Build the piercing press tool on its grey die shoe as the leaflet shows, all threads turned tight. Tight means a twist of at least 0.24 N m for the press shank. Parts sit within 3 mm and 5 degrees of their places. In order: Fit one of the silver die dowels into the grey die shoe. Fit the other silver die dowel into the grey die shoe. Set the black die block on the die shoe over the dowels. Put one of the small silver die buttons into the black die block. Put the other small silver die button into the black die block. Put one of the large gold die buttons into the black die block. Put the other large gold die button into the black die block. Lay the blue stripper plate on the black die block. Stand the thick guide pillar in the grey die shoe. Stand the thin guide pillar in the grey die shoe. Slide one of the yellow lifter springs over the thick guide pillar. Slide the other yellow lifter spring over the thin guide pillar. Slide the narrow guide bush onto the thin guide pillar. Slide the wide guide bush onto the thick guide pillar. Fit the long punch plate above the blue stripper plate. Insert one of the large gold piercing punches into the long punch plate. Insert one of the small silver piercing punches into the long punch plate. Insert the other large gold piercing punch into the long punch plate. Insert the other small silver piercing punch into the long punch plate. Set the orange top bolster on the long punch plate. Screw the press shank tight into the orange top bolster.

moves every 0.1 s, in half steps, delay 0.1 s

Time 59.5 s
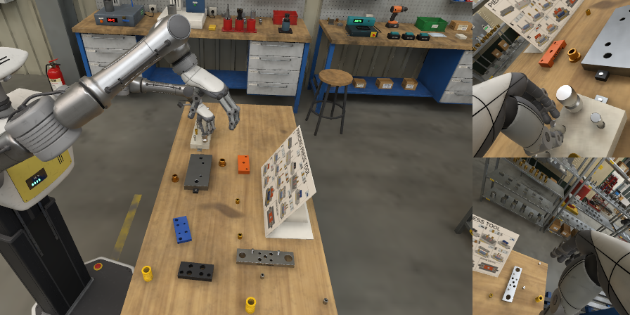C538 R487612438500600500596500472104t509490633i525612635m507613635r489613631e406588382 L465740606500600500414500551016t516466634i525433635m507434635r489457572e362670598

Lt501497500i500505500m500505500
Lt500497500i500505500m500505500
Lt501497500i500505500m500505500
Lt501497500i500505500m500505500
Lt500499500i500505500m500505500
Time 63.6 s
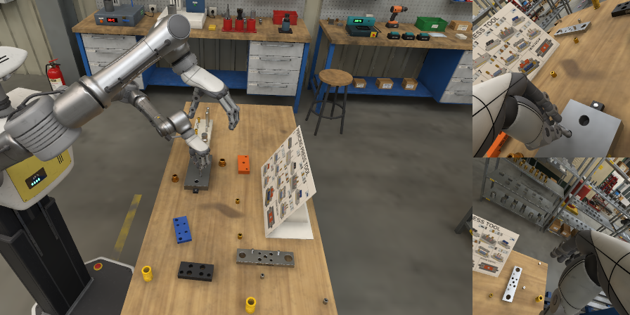C538 R487612438500600500596500472104t509490633i525612635m507613635r489613631e407587382 L465735527504600497414505551002t517460634i526440636m506443635r489454560e371677594

L497518499t500490497
Lt499490497
L497500499t499490497
Lt499490497
Lt499490497
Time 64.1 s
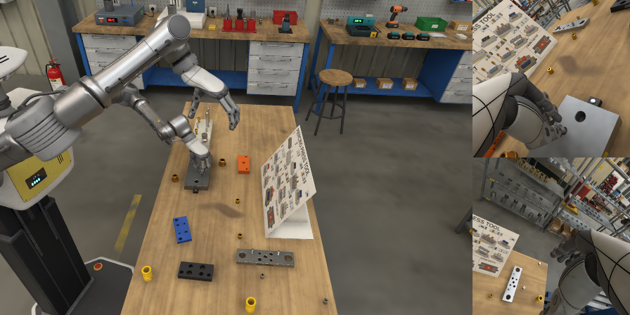C538 R487612438500600500596500472104t509490633i525612635m507613635r489613631e407587382 L465739527504600497414505551002t517460634i526440636m506443635r489454560e371679593

Lt499493498i499506498m500502499
Lt500498499i500502499m500501499
Lt500501500i500499500m500499500
hold
Li499499500m500499500
Lt500501500i500499500m500499500
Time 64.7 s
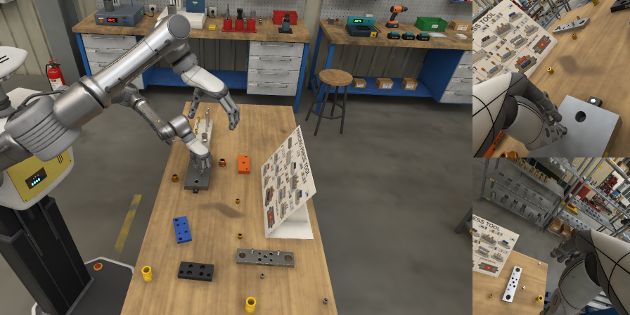C538 R487612438500600500596500472104t509490633i525612635m507613635r489613631e407587382 L465739527504600497414505551005t517461634i526439636m506442635r489454560e371679593

Lt500503500i500497500m500497500
Lt499507500i500492500m500490500r500501503
Lt499508500i500491499m500489500r500502506
Lt499505500i500494499r500503507
L497496499t500501500i500498500r500501506
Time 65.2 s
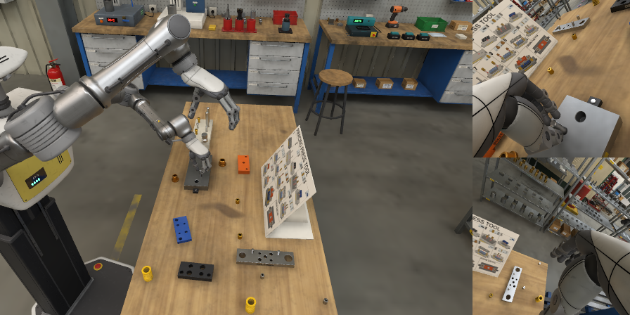C538 R487612438500600500596500472104t509490633i525612635m507613635r489613631e407587382 L465739527504600497414505551022t515469634i526430635m506432635r489456565e371679593

L497482499m501499500r500500505
L497466504r500500503
L496448529500502500500r500500502
L495440558501506502500
L496452584501508502500e487390528
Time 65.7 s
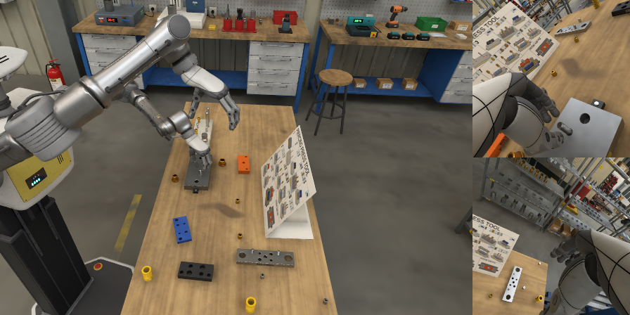C538 R487612438500600500596500472104t509490633i525612635m507613635r489613631e407587382 L465733530504600497415505552023t515469634i526429636m507430635r489456571e370672596

L497470599501508502500e483400519
L498486606501508502500e490408511
L499494607503508501500e496424506
L499498607503508501500e493462503
L497498608503510501500
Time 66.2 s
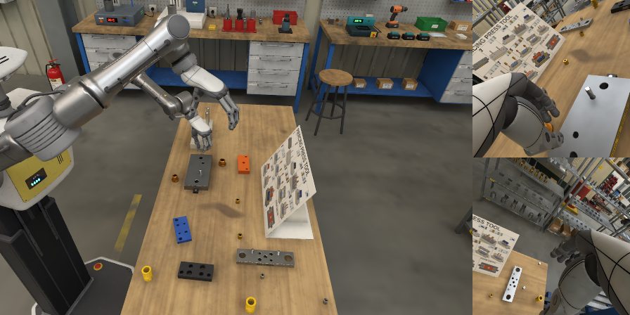C538 R487612438500600500596500472104t509490633i525612635m507613635r489613631e406588382 L465726559503600498419503559023t515469634i526429636m507430635r489456571e365646601

L496500606503510501500
L494500607502508504500
L494500607502508504500
L496500606504510503500
L498502606504510503500e532530493
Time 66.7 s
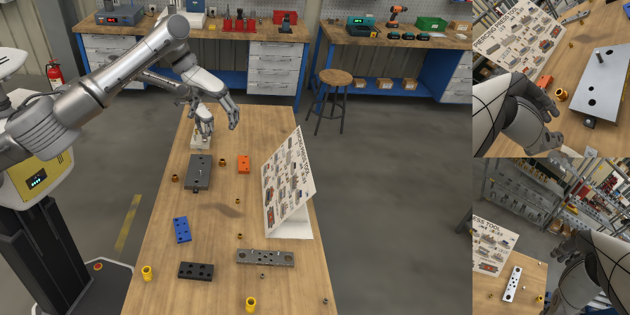C538 R487612438500600500596500472104t509490633i525612635m507613635r489613631e406588382 L465726585502600498424503565023t515469634i526429636m507430635r489456571e362652601

L498504606502508504500e539528490
L495508605502508504500e549530487
L495512596504508503500e559532485
L495516567504506503500e553528486
L495518536501504502500e540520487
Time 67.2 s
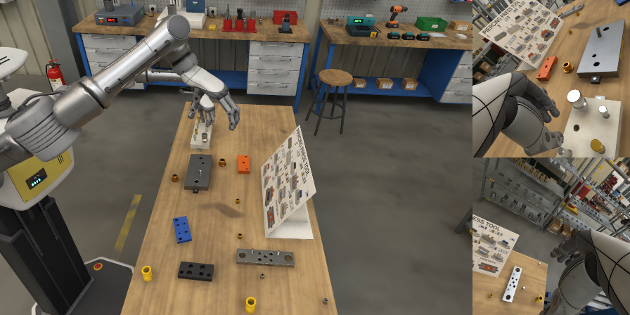C538 R487612438500600500596500472104t509490633i525612635m507613635r489613631e406587382 L465728615501600499430501571023t515469634i526429636m507430635r489456571e373661598

L495512513e527514491
L496502502503500501500e515510495
hold
hold
L497506499
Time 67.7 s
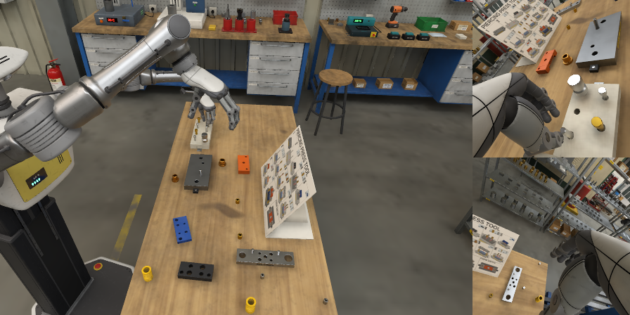C538 R487612437500600500596500472104t509490633i525612635m507613635r489613631e406587381 L465731619500600500430500572023t515469634i526429636m507430635r489456571e375663597

L497516499
L497528499
L496534497
L496530497502500499500
L496518497
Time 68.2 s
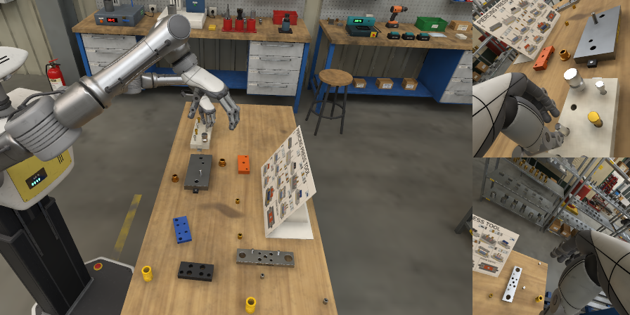C538 R487612438500600500596500472104t509490633i525612635m507613635r489613631e406587381 L465737619500600500430500572023t515469634i526429636m507430635r489456571e377667595

L496508497
hold
hold
hold
Lt501497500i500504500m500503500
Lt501495500i500506500m500505500
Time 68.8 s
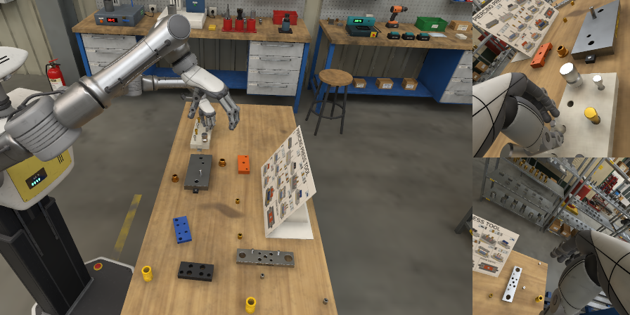C538 R487612438500600500596500472104t509490633i525612635m507613635r489613631e406587381 L465740619500600500431500572023t515469634i526430636m507430635r489456571e377668595

Li500506500
Lt501496500i500506500m500505500
Lt501496500i500506500m500505500
Lt501496500i500506499m500505500
Lt501496500i500507499m500505500
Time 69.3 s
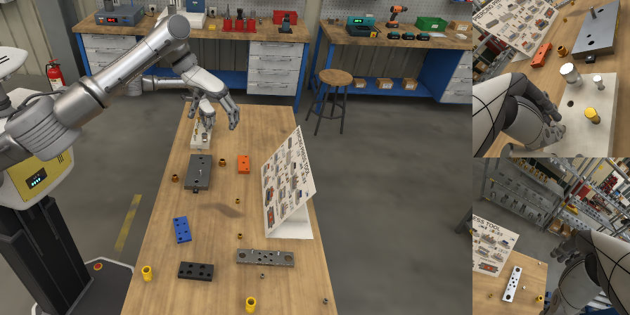C538 R487612438500600500596500472104t509490633i525612635m507613635r489613631e406587381 L465740619500600500431500572007t516462634i526439636m507438635r489456571e377668595

Lt500501500i500501500m500505500
Lt500498499i499501499m500501499
Lt501492498i499502499m499501499r500500499
Lt501489497i499504499m499502499r500500497
Lt501491498i499504499m500503499
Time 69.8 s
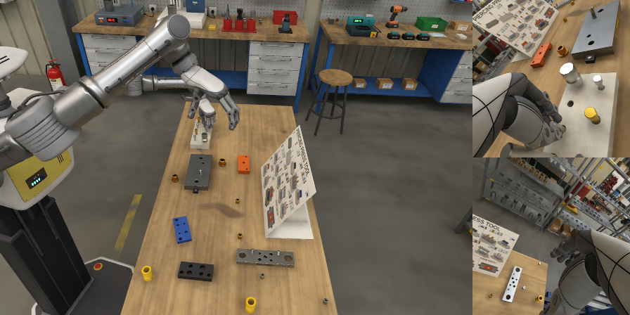C538 R487612438500600500596500472104t509490633i525612635m507613635r489613631e406587381 L465740619500600500431500572004t517461634i526440636m507440635r489456571e377668595

L496488497t500493498i498506498m500504498r500500497
L496476497t500493498r500500497
L496452497t500493498r500500497
L496424497t500493498i499506498r500500497
L495406489t500493498r500499497e489442514
